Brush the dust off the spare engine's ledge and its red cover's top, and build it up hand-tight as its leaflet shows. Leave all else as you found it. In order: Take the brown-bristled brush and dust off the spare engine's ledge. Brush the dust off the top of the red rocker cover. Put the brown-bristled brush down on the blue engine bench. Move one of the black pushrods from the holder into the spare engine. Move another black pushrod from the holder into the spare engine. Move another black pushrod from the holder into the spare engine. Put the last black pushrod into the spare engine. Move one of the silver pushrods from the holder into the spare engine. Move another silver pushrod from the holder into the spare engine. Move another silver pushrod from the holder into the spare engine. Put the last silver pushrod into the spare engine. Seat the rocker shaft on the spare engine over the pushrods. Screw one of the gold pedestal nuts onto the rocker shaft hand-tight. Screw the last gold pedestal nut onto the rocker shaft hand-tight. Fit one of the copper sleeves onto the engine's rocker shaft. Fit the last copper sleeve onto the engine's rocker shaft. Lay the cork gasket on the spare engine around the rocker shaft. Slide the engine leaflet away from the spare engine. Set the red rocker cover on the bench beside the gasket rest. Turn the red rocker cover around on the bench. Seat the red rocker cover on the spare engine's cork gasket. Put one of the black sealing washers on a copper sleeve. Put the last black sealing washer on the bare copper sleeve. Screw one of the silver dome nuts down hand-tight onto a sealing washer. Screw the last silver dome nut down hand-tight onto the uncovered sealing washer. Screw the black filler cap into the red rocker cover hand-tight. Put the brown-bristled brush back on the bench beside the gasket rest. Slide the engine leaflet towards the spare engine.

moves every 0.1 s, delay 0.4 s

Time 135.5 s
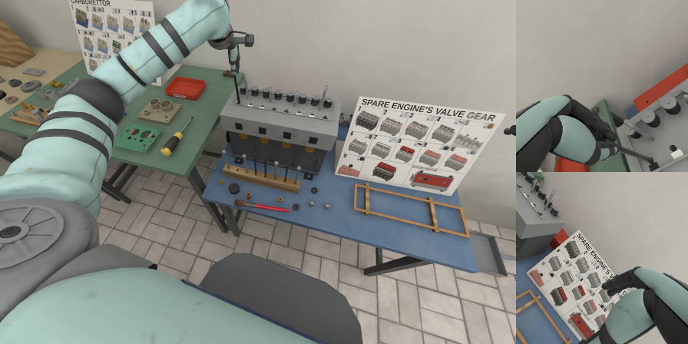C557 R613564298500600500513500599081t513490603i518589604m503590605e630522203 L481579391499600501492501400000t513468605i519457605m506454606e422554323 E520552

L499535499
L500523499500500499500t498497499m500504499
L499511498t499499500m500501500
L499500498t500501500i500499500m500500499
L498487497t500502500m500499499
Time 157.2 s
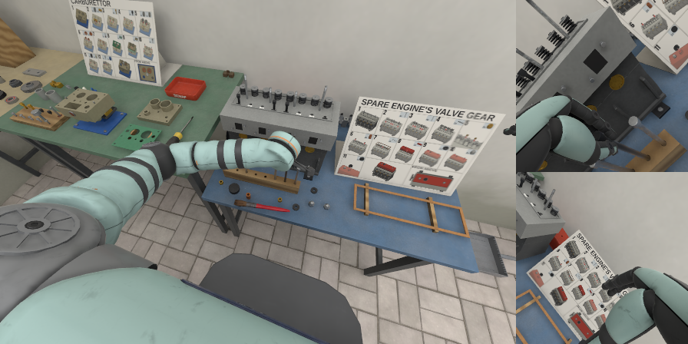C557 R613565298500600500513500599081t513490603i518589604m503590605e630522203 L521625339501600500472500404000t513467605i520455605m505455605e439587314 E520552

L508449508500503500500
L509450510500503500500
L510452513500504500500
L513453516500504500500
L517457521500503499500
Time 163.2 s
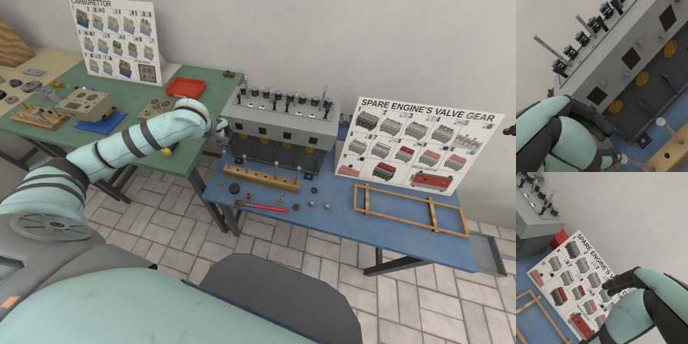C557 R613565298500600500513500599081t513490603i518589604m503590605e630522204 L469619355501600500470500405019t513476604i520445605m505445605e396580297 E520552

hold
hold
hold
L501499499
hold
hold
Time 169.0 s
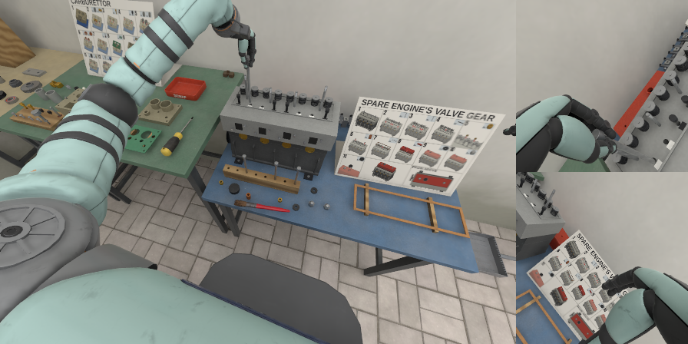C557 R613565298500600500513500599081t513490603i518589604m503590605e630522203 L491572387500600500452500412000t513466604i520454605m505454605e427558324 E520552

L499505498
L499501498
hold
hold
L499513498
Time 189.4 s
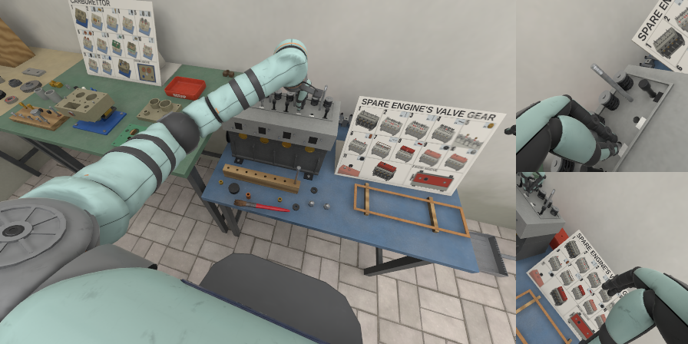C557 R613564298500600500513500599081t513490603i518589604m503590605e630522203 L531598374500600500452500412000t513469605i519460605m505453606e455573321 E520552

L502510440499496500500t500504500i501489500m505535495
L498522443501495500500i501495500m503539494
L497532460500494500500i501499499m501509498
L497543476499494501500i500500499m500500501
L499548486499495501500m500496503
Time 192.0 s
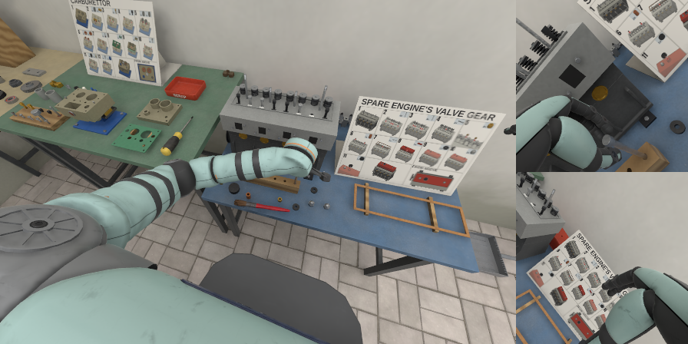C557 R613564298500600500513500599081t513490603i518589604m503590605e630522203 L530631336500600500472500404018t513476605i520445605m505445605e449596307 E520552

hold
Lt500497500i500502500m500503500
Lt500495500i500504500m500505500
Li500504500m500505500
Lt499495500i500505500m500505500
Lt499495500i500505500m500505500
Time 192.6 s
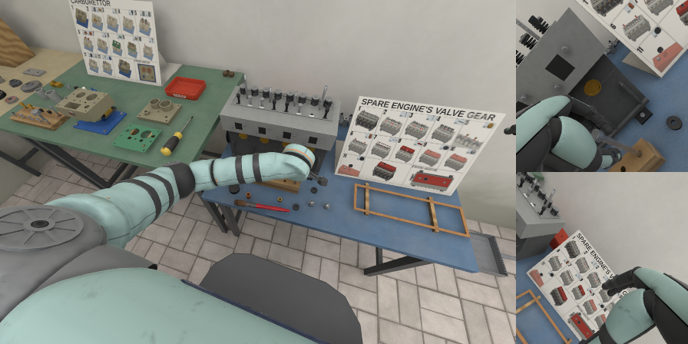C557 R613564298500600500513500599081t513490603i518589604m503590605e630522203 L530635336500600500471500404018t513476605i520445605m505445605e448597306 E520552

Lt500495500i500505500m500505500
Lt500495500i500505500m500505500
Lt500499500i500504500m500505500
Lt500496498i499502499m500501499
Lt501492497i499503498m500502498
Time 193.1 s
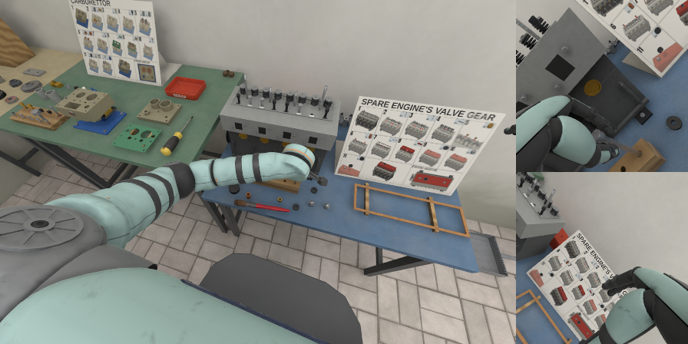C557 R613564298500600500513500599081t513490603i518589604m503590605e630522203 L530635336500600500471500404006t513470605i520451605m505452605e448597306 E520552

L499497499i499502498m500501498
L499485499t501491498i499504499m500504499
L499471500i499505499e503493506
L500461500500499500500t501493498e507490508
L502456501i499506498e512490508
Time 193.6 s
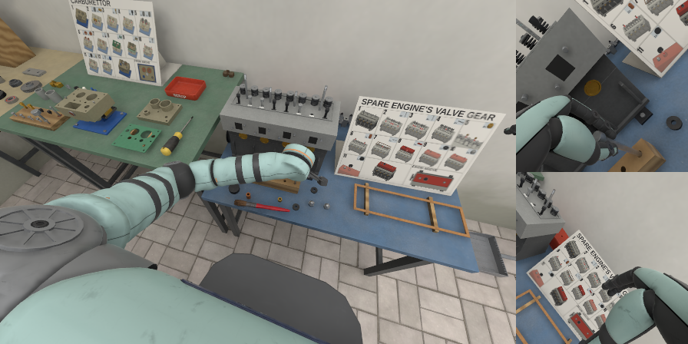C557 R613564298500600500513500599081t513490603i518589604m503590605e630522203 L530635336500600500471500404000t512468605i520454605m505455605e448597306 E520552

L506451502500498500500e519488508
L509448504500497500500e525485509
L512448506500497500500e529481509
L513449507500496500500e531478508
L513448509500496500500
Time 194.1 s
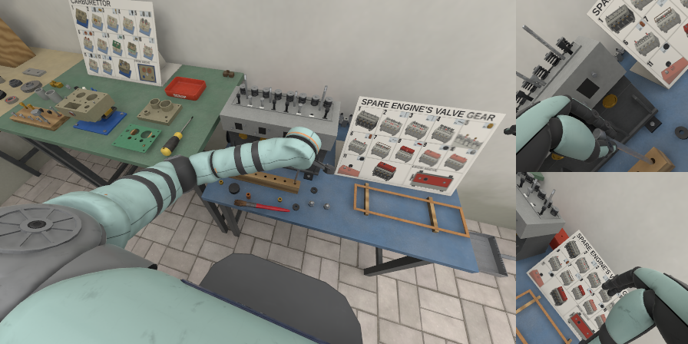C557 R613564298500600500513500599081t513490603i518589604m503590605e630522203 L531619336500600500472500404000t513466605i521453606m506457605e451594309 E520552

L512448510501497501500
L511449512501497500500e519456517
L510450516500496500500e508442523
L505454524500496500500e503441519
L501457531501496499500e504454511
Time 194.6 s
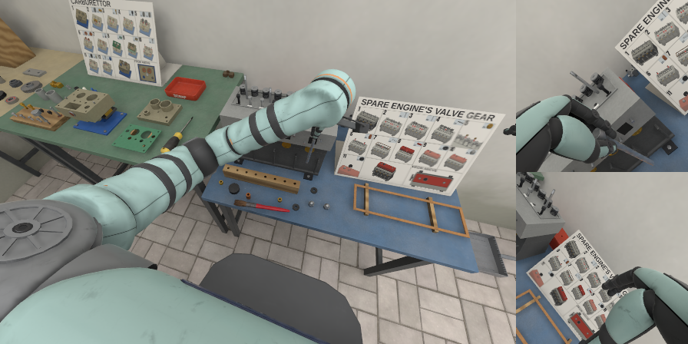C557 R613565298500600500513500599081t513490603i518589604m503590605e630522203 L538591340500600499478499402000t513466605i521454606m506458605e466583314 E520552

L497463537501496499500
L494473541500497499500
L495497539501497499500
L496520533501497500500
L497528521501498500500
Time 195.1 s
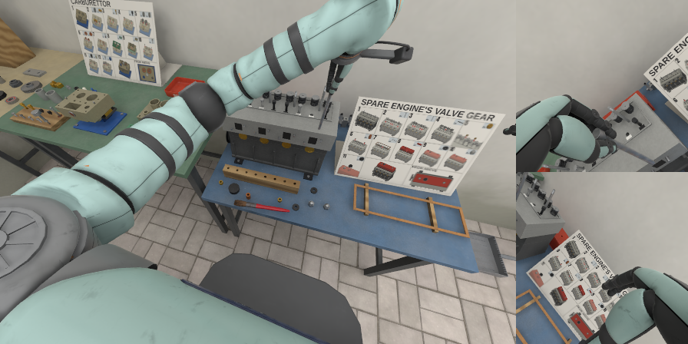C557 R613565298500600500513500599081t513490603i518589604m503590605e630522203 L543566352500600500485500401000t513466605i521454606m506458605e472555323 E520552

L498525509
L498514502501499499500
L498503499
L498500498501500500500
hold
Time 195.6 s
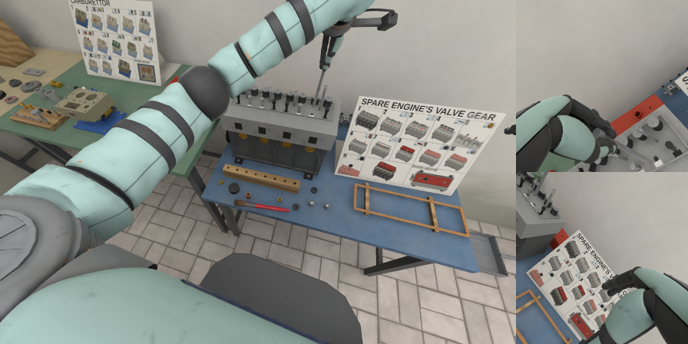C557 R613564298500600500513500599081t513490603i518589604m503590605e629522203 L541567371500600499491499400000t513466605i521454606m506458605e474551322 E520552

L499499500
L500502503
L500506504
L500509502
L499510500
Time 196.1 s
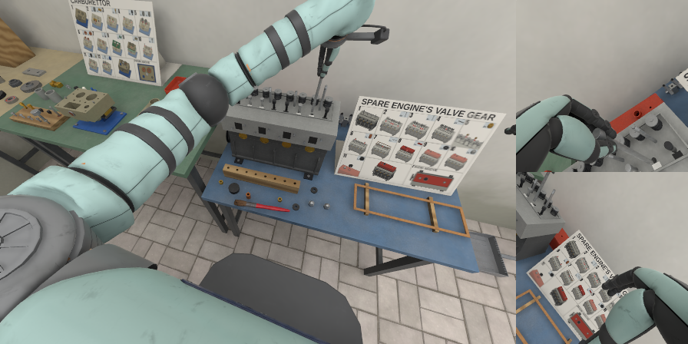C557 R613564298500600500513500599081t513490603i518589604m503590605e629522203 L541571371500600500492500400000t513466605i521454606m506458605e474553322 E520552

L498510498
L497509497
L497505497
L498501498
hold
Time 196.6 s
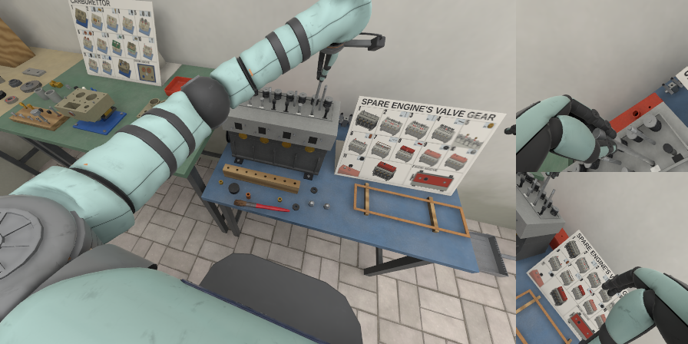C557 R613564298500600500513500599081t513490603i518589604m503590605e629522203 L542575373500600500492500400000t513466605i521454606m506458605e474555322 E520552

hold
L498512498
L497528497
L497540497
L498544498
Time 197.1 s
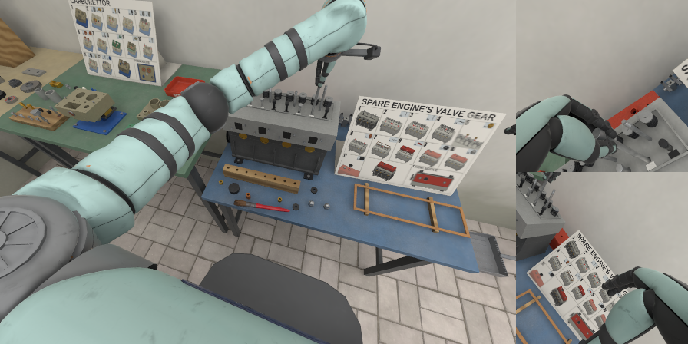C557 R613564298500600500513500599081t513490603i518589604m503590605e629522203 L542578372500600500492500400000t513466605i521454606m506458605e473557322 E520552

L498535498
L498522499i498504499m499501499
L498509499t500497498i499501499m500498499
L498500498t500504500i500497500m500492500
L498486498t500509500i500494499m500489500
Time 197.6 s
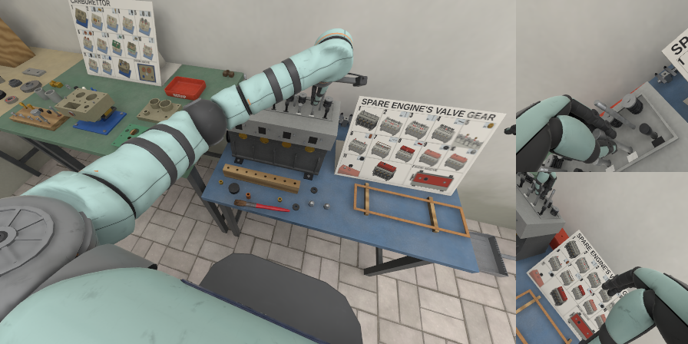C557 R613564298500600500513500599081t513490603i518589604m503590605e630522203 L541595372500600500492500400000t513466605i521454606m506458605e471566320 E520552

L498473497t500510500i500494499m500489501
L497464493i500495499
L496460490t500503500i499497500
L496466490i499499500m500499500
L496475491m500501500
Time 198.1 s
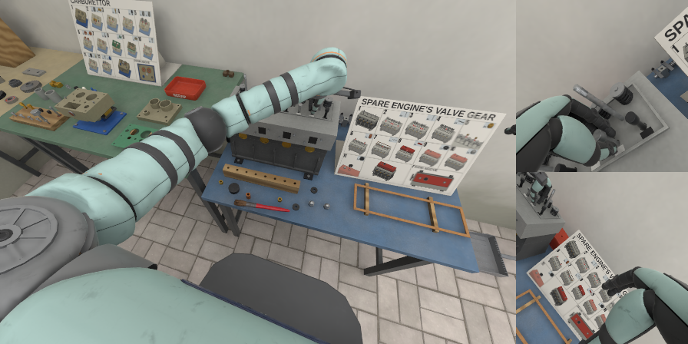C557 R613564298500600500513500599081t513490603i518589604m503590605e629522203 L541599371500600500492500400006t513469604i521450606m505452605e470568320 E520552

L497486494i500501500m500501500
hold
hold
hold
hold
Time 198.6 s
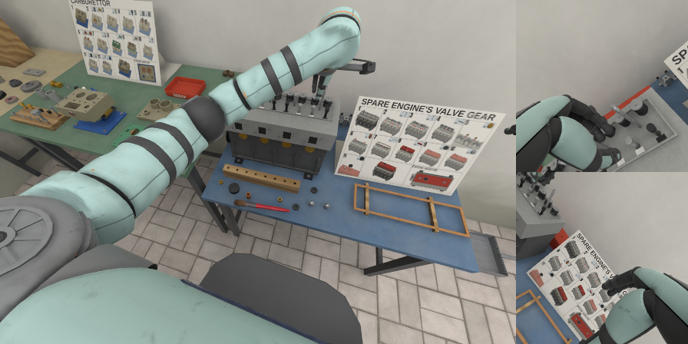C557 R613564298500600500513500599081t513490603i518589604m503590605e630522203 L540582367500600500492500400018t513476604i520445605m505445605e471564321 E520552

hold
Lt500501500i500498501
Lt500508501i500489502m500494501
Lt500520502i500477502m500483502
Lt500529500i498473500m499473502
Lt500528498i498476497m498472499
Li498485497m498479498
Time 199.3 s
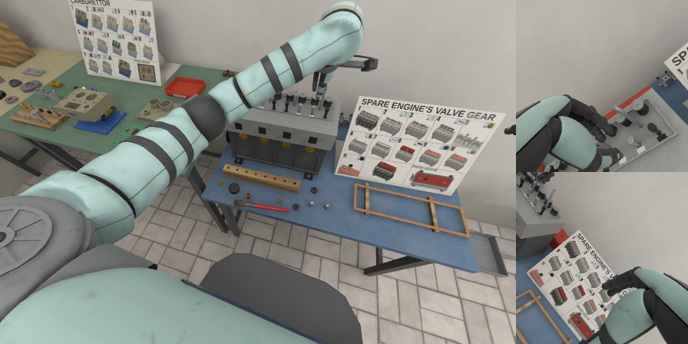C557 R613564298500600500513500599081t513490603i518589604m503590605e629522203 L540581367500600500492500400017t513476604i520446605m505446605e471563321 E520552

hold
hold
hold
hold
hold
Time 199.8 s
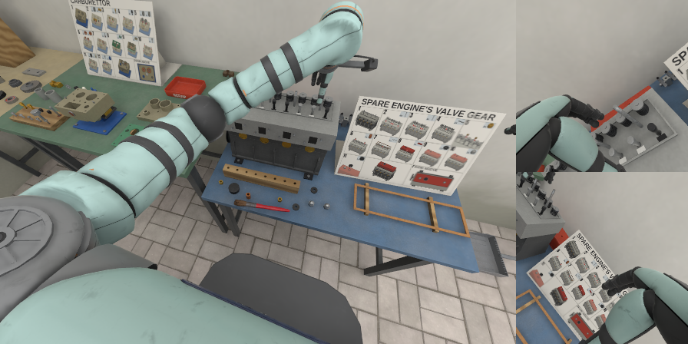C557 R613564298500600500513500599081t513490603i518589604m503590605e629522203 L540581367500600500492500400080t513507604i518414605m504415606e471563321 E520552

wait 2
B500500497
B501499489
B503499478
B505498467
B506497456
B507497447
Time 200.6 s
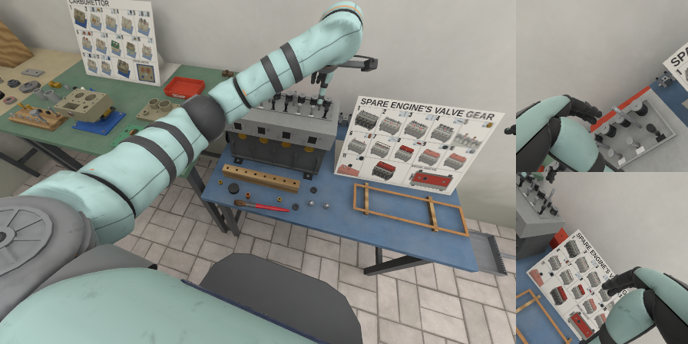C557 R613564298500600500513500599081t513490603i518589604m503590605e630522204 L540581367500600500492500400081t513511603i518411604m503410606e470563321 E520552

B508496439
B509495432
B509495428
B509495425
B510495424
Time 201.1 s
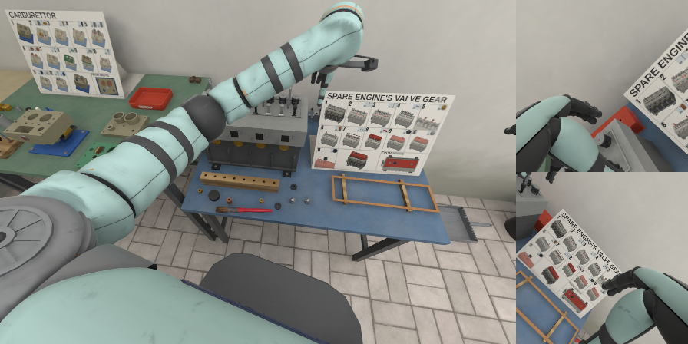C557 R613564298500600500513500599081t513490603i518589604m503590605e630522206 L540581367500600500492500400081t513511603i518411604m503410606e468563320 E520552

B510496426
B509496429
B508495434
B508496441
B507497449
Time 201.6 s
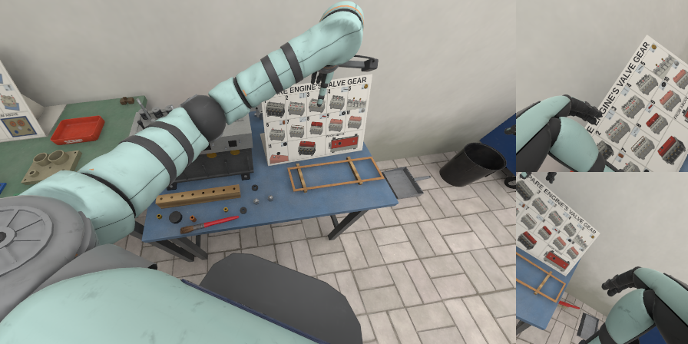C557 R613564298500600500513500599081t513490603i518589604m503590605e629522206 L540581367500600500492500400081t513511603i518411604m503410606e467563320 E520552

B505497457
B504498468
B503499480
B501500491
B501501493
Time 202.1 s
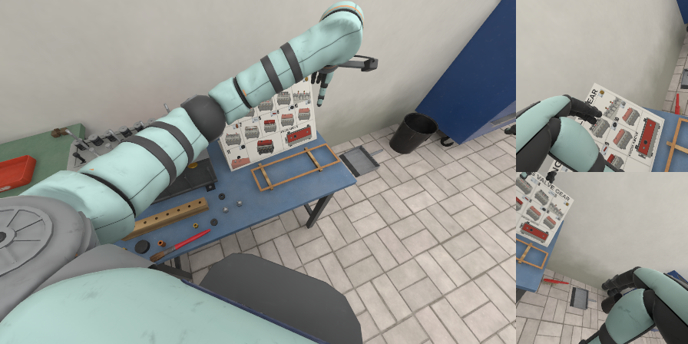C557 R613564298500600500513500599081t513490603i518589604m503590605e629522205 L540581367500600500492500400081t513511603i518411604m503410606e468563320 E520552

B503504486
B506507474
B509509462
B512511452
B514514443
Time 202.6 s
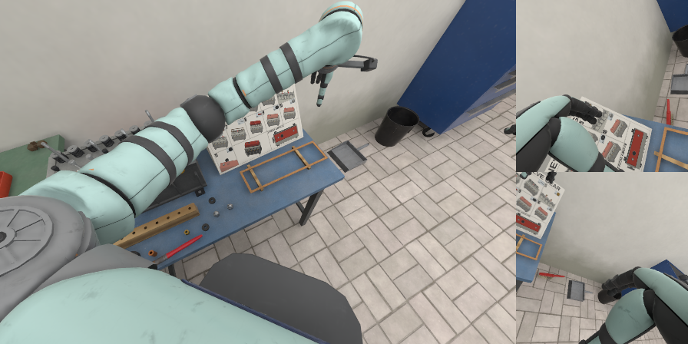C557 R613564298500600500513500599081t513490603i518589604m503590605e630522204 L540581367500600500492500400081t513511603i518411604m503410606e470563321 E520552

B515515436
B517516430
B518517427
B518518425
B518517425
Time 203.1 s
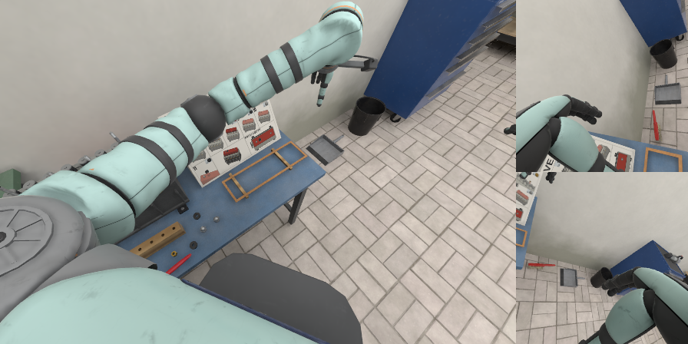C557 R613564298500600500513500599081t513490603i518589604m503590605e630522206 L540581367500600500492500400081t513511603i518411604m503410606e469563319 E520552

B518517427
B516516431
B515515437
B513513445
B511511454
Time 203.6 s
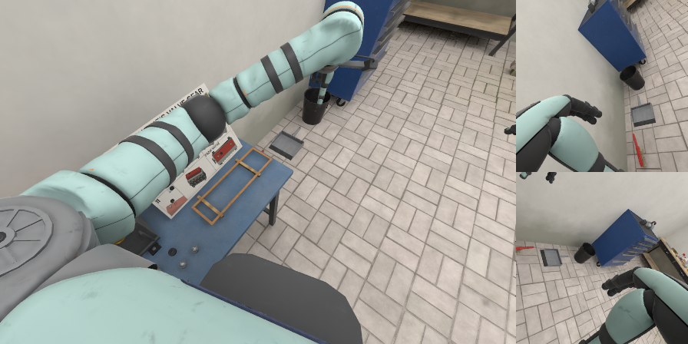C557 R613564298500600500513500599081t513490603i518589604m503590605e631522206 L540581367500600500492500400081t513511603i518411604m503410606e469563319 E520552

B509508464
B506506475
B503503487
hold
hold
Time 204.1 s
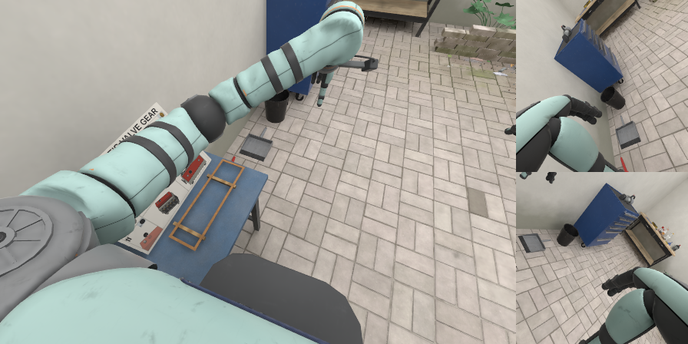C557 R613564298500600500513500599081t513490603i518589604m503590605e630522204 L540581367500600500492500400081t513511603i518411604m503410606e470563320 E520552

hold
hold
hold
hold
hold
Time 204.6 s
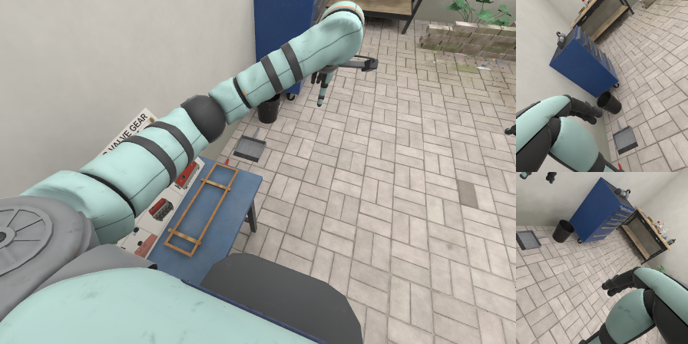C557 R613564298500600500513500599081t513490603i518589604m503590605e629522203 L540581367500600500492500400081t513511603i518411604m503410606e471563321 E520552

hold
E502499
E518497
E547493
E581488
E610484
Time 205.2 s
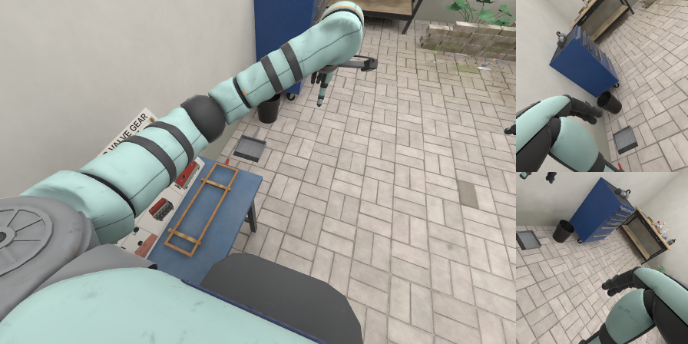C557 R613564298500600500513500599081t513490603i518589604m503590605e629522203 L540581367500600500492500400081t513511603i518411604m503410606e471563321 E520552

E630481
E637480
E631481
E611483
E581488
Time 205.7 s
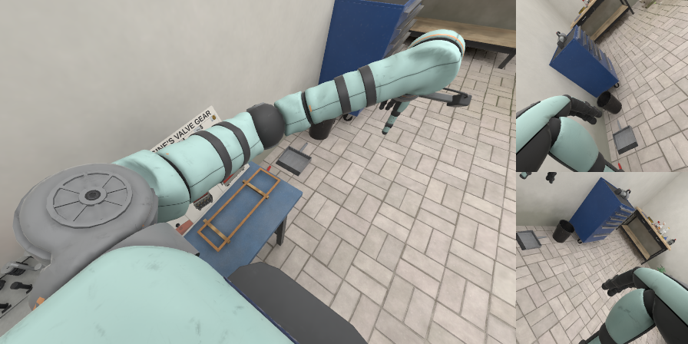C553 R631566252500600500548500588081t513490603i518589604m503590605e612524158 L587583342500600500457500410081t513511603i518411604m503410606e506565325 E541549

hold
hold
hold
hold
hold
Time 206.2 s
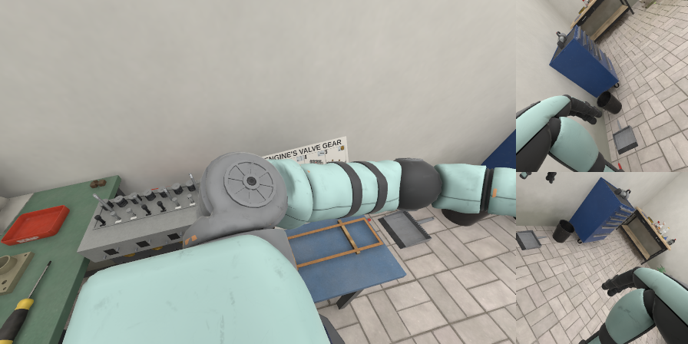C544 R621569170500600500590500543081t513490603i518589604m503590605e551527104 L638586269500600500412500452081t513511603i518411604m503410606e562568302 E577544

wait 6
Le501494503
Le502482510
Le503473514
Le503469513
L498498501e502468511
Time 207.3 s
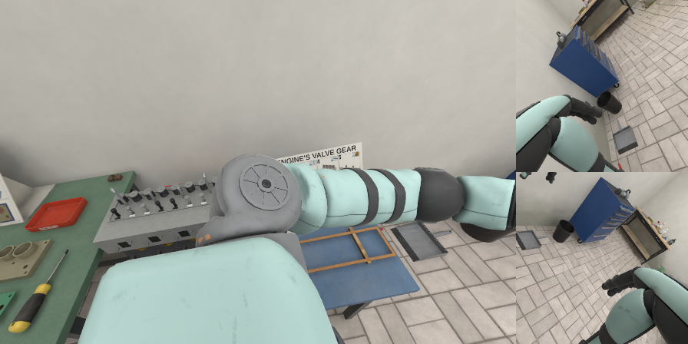C544 R618570165500600500592500539081t513490603i518589604m503590605e545527102 L640586263500600500410500456081t513511603i518411604m503410606e565568299 E579543

Le501467508
Le500469504
hold
hold
hold
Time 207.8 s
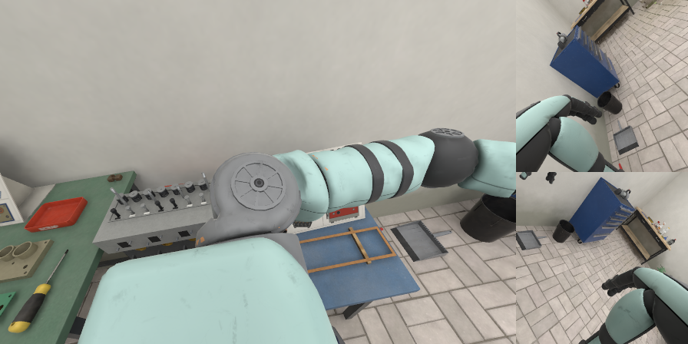C544 R618569165500600500592500539081t513490603i518589604m503590605e545527102 L640587263500600501410501456081t513511603i518411604m503410606e566554306 E579543

hold
hold
hold
hold
hold
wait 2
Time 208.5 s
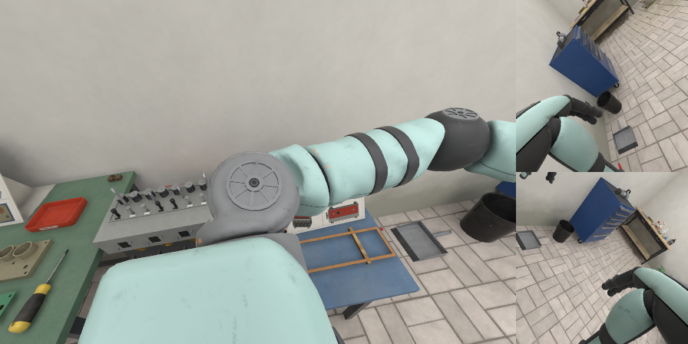C544 R618570165500600500592500539081t513490603i518589604m503590605e546527102 L640587263500600500410500456081t513511603i518411604m503410606e566547307 E579543

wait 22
L490490510t500491501i500509501m500505499
L480482520t500485501i500515501m500511499
L471482529499498500500t500485501i500515501m500512500
L465485536499496501500t500488500i500512500m500513500e479487540
L462488540499494502500t500488500i500512500m500513500e476485539
L461490541498491502500t500487500i500512500m500512500
L461493541498490502500t500495500i500505500m500512500
L462495541498491502500t500496500i500505500m500505500
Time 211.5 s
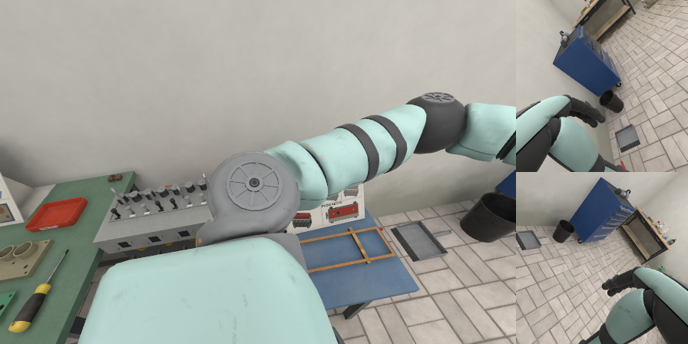C544 R618570165500600500592500540081t513490603i518589604m503590605e545527103 L632581271501600499411500455064t513498605i518424605m503419605e562544318 E579543

L463497542498491503500t500497500m500505500
L463499543498490503500
L463501543498490502500t500498500i500502500m500501500
L464504544498491502500t500495499i500504499m500502500
L465505544498491502500t500498500i500501500m500501500
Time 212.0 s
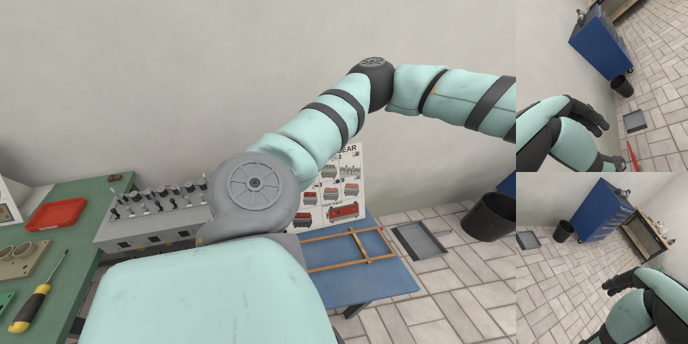C544 R618569165500600500592500539081t513490603i518589604m503590605e545527102 L612577292500600496419498442036t513486605i518437605m503437605e545536339 E579543

L466506544498490502500t500499500i500499500
L467508545498490503500t500501500
L468509545498491502500t500501500
L469508544499491502500
L469506545499491502500
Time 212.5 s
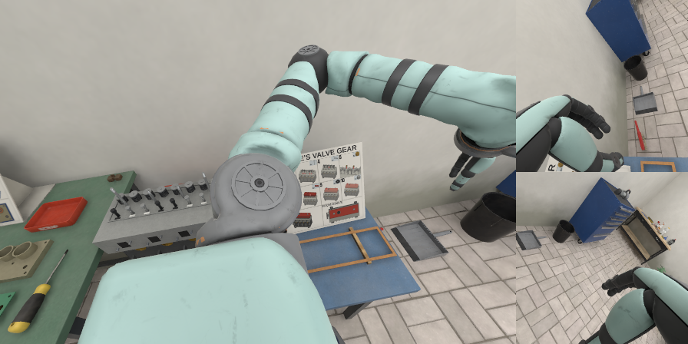C544 R618569165500600500592500540081t513490603i518589604m503590605e546527102 L593579316499600491430493429028t513481604i518442605m503439605e521533353 E579543

L468505545498491501500
L468504545498490501500
L468503544498490502500
L467503544498491502500
L467504543499491501500
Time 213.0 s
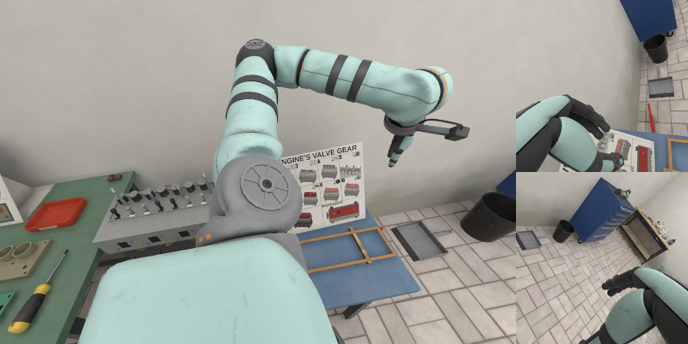C544 R618569165500600500592500540081t513490603i518589604m503590605e546527102 L575584341497599487444488418029t513481604i518440605m503439605e495528357 E579543

L467507542499491501500
L467512540498491501500
L467518538498491501500
L467524536499491502500
L469529533499490502500
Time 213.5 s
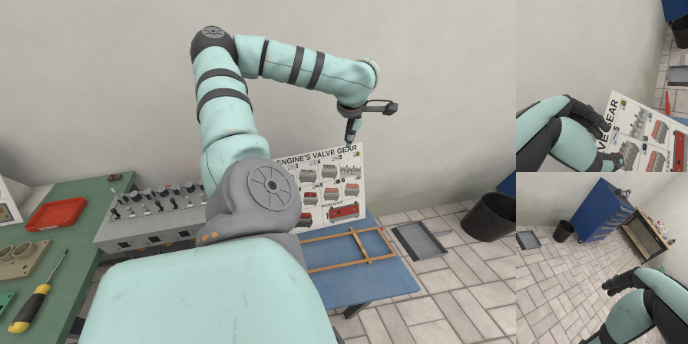C544 R619569165500600500592500540081t513490603i518589604m503590605e546527102 L558587366498598482460483410029t513481604i518440605m503439605e476521352 E579543

L471534529499490501500
L473537526499491501500
L474539524498491501500
L475541523498491501500
L476543521499491501500
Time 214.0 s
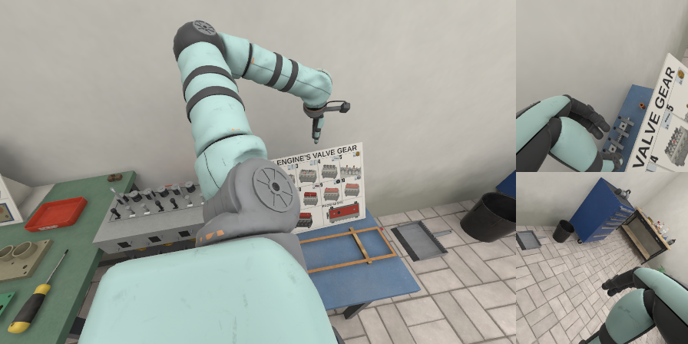C544 R619569165500600500592500540081t513490603i518589604m503590605e546527102 L540599387499598478477478405029t513482604i518440605m503439605e472519350 E579543

L477544519499491501500
L478545518499491501500
L479546517499491501500
L480546516499491501500
L482545514499492501500e521537507
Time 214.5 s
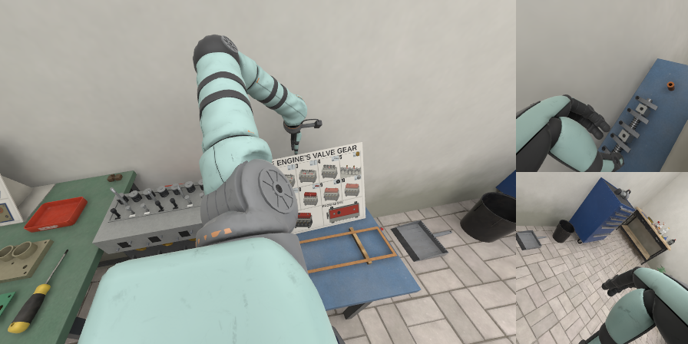C544 R619569165500600500592500540081t513490603i518589604m503590605e546527102 L526622401501597474495474404029t513482604i518440605m503439605e479526355 E579543

L486537511500495500500e518532505
L491526507501498500500
L496514502
hold
hold
